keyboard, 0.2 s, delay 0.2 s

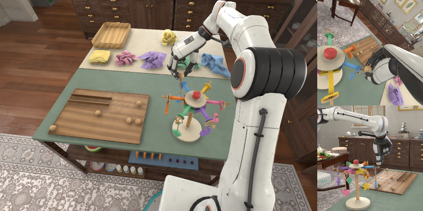R 113 511 597, -2 100 0, -98 -2 -17, 19, tips 22 47 176, 34 90 178, 9 86 177, -15 61 79, -32 60 72. Base. Camera 1587, 0 79 61, 100 0 0

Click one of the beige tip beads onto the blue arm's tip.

> x15 thumb 0 1 -1
